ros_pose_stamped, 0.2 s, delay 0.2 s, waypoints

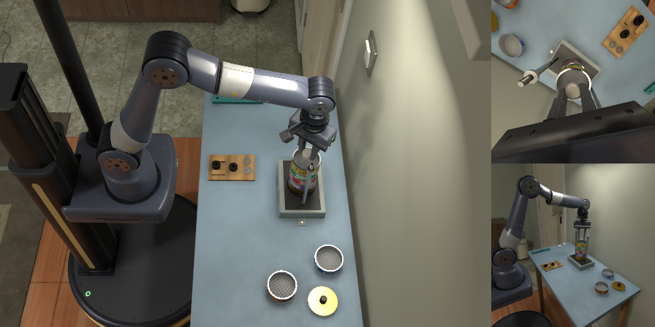R 549 -12 212, 0 0 -100, -80 59 0, 26. Base. Camera 390 -737 1284, 0 54 -84, 100 2 1
pose: {position: {x: 0.5491, y: -0.0123, z: 0.2122}, orientation: {x: -0.450, y: 0.893, z: 0.000, w: 0.002}}
gripper: {position: 0.0259}
base: {forward: 0.0000, left: 0.0000, turn_left: 0.000}

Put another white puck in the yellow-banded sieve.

pose: {position: {x: 0.5494, y: -0.0119, z: 0.1739}, orientation: {x: -0.450, y: 0.893, z: 0.000, w: 0.003}}
gripper: {position: 0.0181}
